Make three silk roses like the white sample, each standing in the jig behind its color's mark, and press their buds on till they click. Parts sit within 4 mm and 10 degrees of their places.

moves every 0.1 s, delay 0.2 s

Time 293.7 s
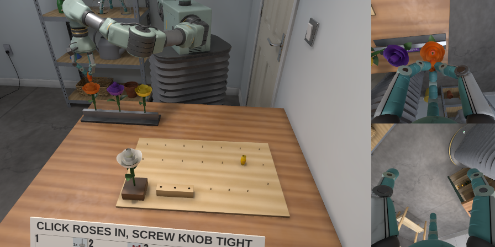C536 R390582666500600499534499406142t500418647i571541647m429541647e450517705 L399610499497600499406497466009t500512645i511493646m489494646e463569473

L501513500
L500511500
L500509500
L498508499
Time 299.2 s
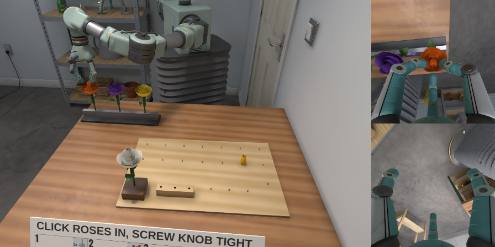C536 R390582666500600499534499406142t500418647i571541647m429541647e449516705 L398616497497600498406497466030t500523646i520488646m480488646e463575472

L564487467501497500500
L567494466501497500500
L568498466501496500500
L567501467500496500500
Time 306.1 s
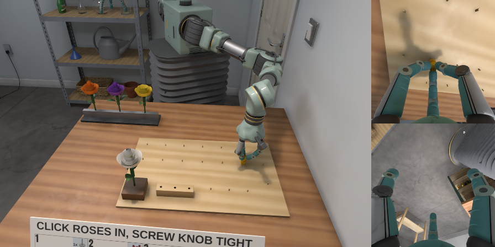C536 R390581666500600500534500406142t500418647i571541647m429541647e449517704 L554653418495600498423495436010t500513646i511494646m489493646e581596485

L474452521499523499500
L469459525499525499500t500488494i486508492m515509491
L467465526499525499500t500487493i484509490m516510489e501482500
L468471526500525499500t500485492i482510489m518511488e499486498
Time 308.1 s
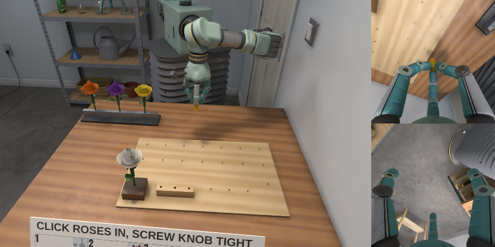C536 R390582666500600500534500406142t500418647i571541647m429541647e449517704 L509615451498600500418499557010t500513646i511494646m489493646e573574477

L470489524501525500500
L470489524500525500500
L469490524500525500500
L469490525500525500500
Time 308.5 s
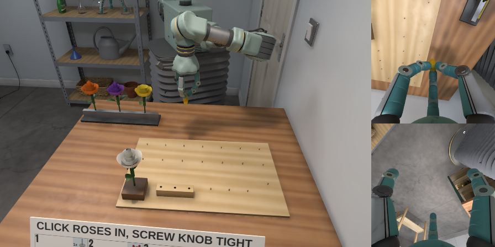C536 R390582666500600500534500406142t500418647i571541647m429541647e449517705 L500612458499600501437499578010t500513646i511494646m489493646e566574471

L468491526501525500500
L467491527501525500500
L465491528501525500500
L463491529501525500500
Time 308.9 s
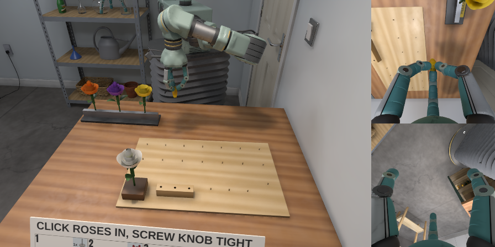C536 R390582666500600500534500406142t500418647i571541647m429541647e449517705 L489609466500600501461499592010t500513646i511494646m489493646e555574465

L460492531501525500500i489507493
L457493533501525500500
Re498500499 L455494535501524500500e433500490
L458496533500521500500e442493495
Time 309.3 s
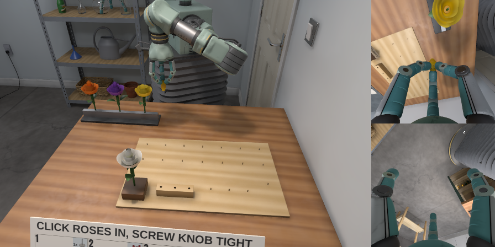C536 R390582666500600500534500406142t500418647i571541647m429541647e449517705 L478606475501600502488498599010t500513646i511494646m489493646e537580458

L466500528500517500500e454493498
L477502519500511501500e469496500
hold
hold
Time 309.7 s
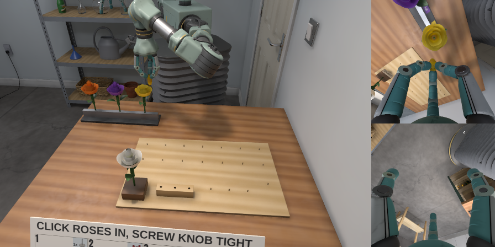C536 R390582666500600500534500406142t500418647i571541647m429541647e449517705 L463606485502600502513498599010t500513646i511494646m489493646e517580455

hold
hold
L501499501
hold
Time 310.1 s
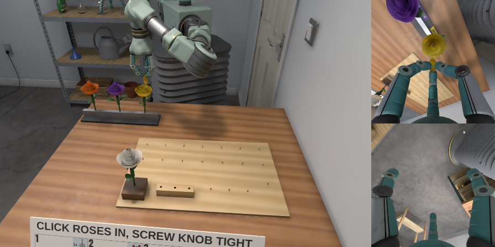C536 R390582666500600500534500406142t500418647i571541647m429541647e449517705 L460606487501600502518498598010t500513646i511494646m489493646e514580455

hold
L495502507502500500500
L490504512504500501500e490504500
L487510515505500502500e490505500
L489514513505500502500e495506500
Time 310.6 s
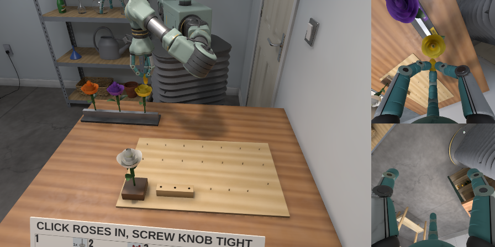C536 R390582666500600499534499406142t500418647i571541647m429541647e449517705 L460607488501600503517497598010t500513646i511494646m489493646e514580455

L493517509e499507500
L498516505e502508499
L500514502
L501512500
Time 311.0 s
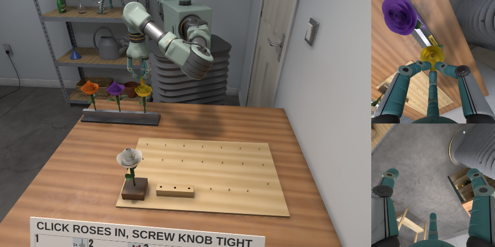C536 R390582666500600500534500406142t500418647i571541647m429541647e449516705 L456611492499600508518492598010t500513646i511494646m489493646e511582455

L500511500
L499510500
L497508500
L496507500
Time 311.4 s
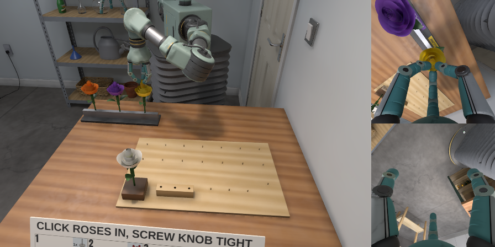C536 R390582666500600499534499406142t500418647i571541647m429541647e449517705 L456616492499600508518492598010t500513646i511494646m489493646e512584455

L497506500
L498507500
L500507500
L501508501t500489494i488507493m513509491
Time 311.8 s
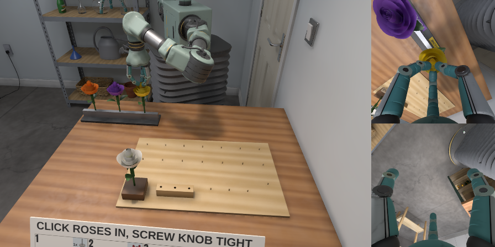C536 R390582666500600499534500406142t500418647i571541647m429541647e449517705 L454618492499600508517492598010t500513646i511494646m489493646e512585455

Lt500487493i486508492m515510490
L501507500t500486492i484509490m517511489
Lt500485492i483509490m518511489
hold
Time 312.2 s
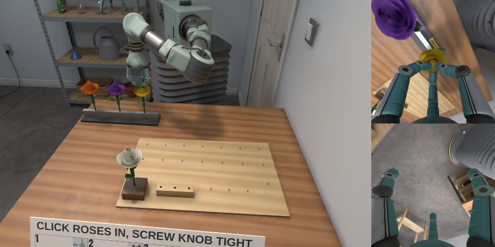C536 R390582666500600499534499406142t500418647i571541647m429541647e449517705 L454619492499600508518492598010t500513646i511494645m489493645e512586455

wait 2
L502501500
L502496500
L502492500
L501489500
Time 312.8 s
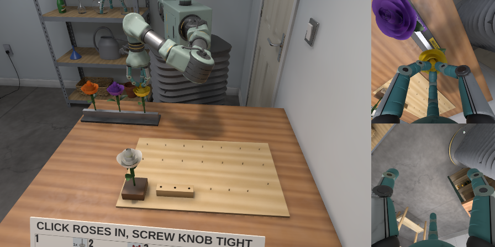C536 R390582666500600499534499406142t500418647i571541647m429541647e449517705 L454619492499600508517492598009t500512645i511494645m489493645e512586455

L501490500
L501493501
hold
hold
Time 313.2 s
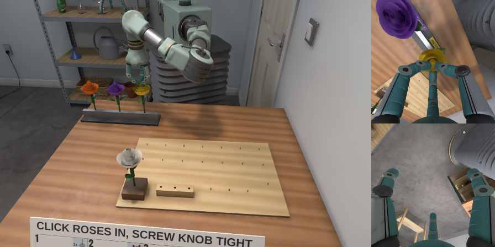C536 R390581666500600500534500406142t500418647i571541647m429541647e449517705 L454617492499600508518492598009t500512645i511494645m489493645e511584455

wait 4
L502499500
hold
hold
hold
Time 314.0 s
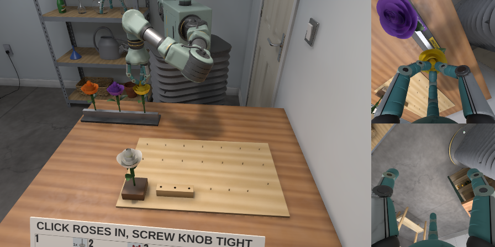C536 R390582666500600500534500406142t500418647i571541647m429541647e449517705 L454616492499600508518492598009t500512645i511494645m489493646e511584455

L501501501t500487493i485508491m515510490
L501503501t500490495i489506494m511508493
L501504501t500493497i491504496m508507495
L501504500t500494497i493503497m507506496
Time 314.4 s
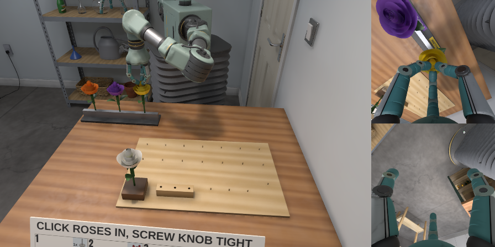C536 R390582666500600499534500406142t500418647i571541647m429541647e449517705 L454617492499600508518492598009t500512645i511494645m489493646e512584455

Lt500495498i495502498m505505497
L501501500t500495498i496502498m505504498
Lt500496498m504503498
Li497502499
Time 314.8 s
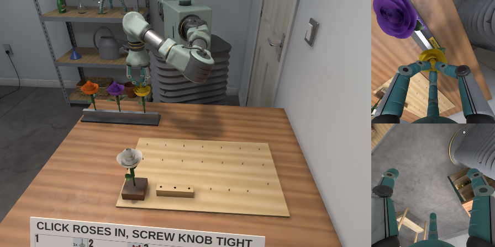C536 R390582666500600499534499406142t500418647i571541647m429541647e449517705 L454618492499600508518492598011t500513646i512493646m488494646e512585455

Lt500496498m504503498
Li498501499
Lt500498499i499501499m502501499
Lt500501500i499500500m500501500
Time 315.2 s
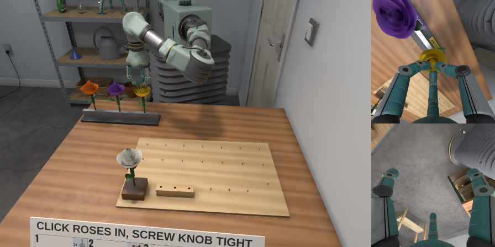C536 R390582666500600499534500406142t500418647i571541647m429541647e449517705 L454618492499600508518492598011t500513646i512493646m488493646e512585455

Lt500502500i501499500m499499500
Lm498499500
hold
hold
hold
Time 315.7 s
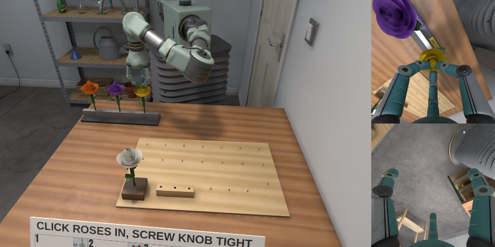C536 R390582666500600499534500406142t500418647i571541647m429541647e449517705 L455618492499600508518492598015t500515646i513492646m487492646e512585455

Lt500507500i506497500m494497500
hold
Li506497500m495497500
Lt500503500
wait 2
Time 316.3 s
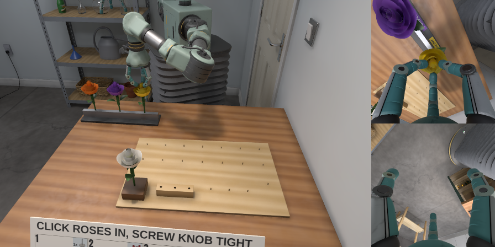C536 R390582666500600500534500406142t500418647i571541647m429541647e449517705 L455618492499600508518492598027t500522646i518490646m481489646e512585455

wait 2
L501491501t500507500i506496500m494496500
L501482501
L500473501
L501467501
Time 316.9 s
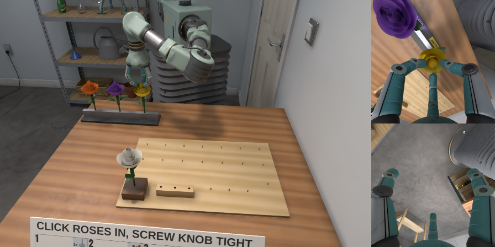C536 R390582666500600500534500406142t500418647i571541647m429541647e449517705 L455618492499600508518492598036t500526646i522487646m478487646e512585455

L502459502498500500500
L505452504496500500500
L509447508494500499500e490458504
L513447513494500499500e494453506
